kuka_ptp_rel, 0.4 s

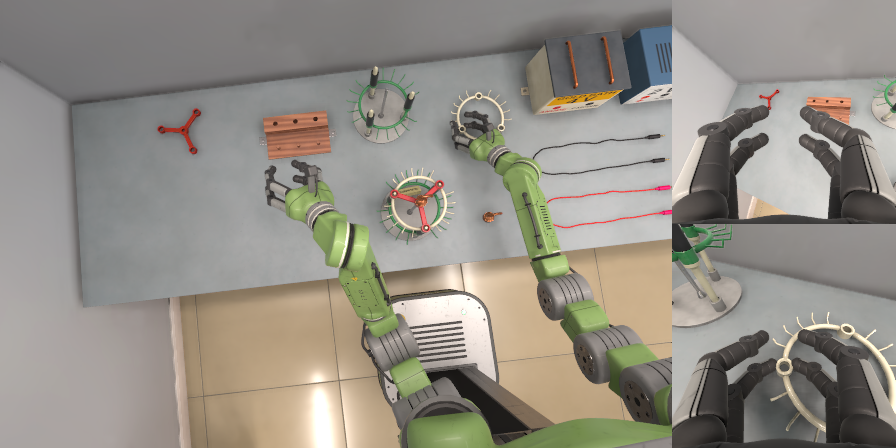R joints -6 14 15 58 40 -41 65, 725 -61 35, 76 36 -55, 42 -91 0, 31, tips 18 -24 147, 18 23 147, -18 16 145, -18 -15 145. L joints 20 -18 83 78 26 -111 105, 561 416 388, 67 42 -61, 22 -90 -38, 34, tips 18 25 147, 18 -25 147, -18 -26 146, -18 27 146. Torso joints 734. Base. Camera 345 317 1345, 11 1 -99, -12 -99 -2

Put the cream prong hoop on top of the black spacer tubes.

R: PTP_REL {A1 -0.89, A2 -3.67, A3 8.23, A4 6.80, A5 -0.96, A6 -12.29, A7 8.58}
R: GRIP(31.5)
L: GRIP(33.8)
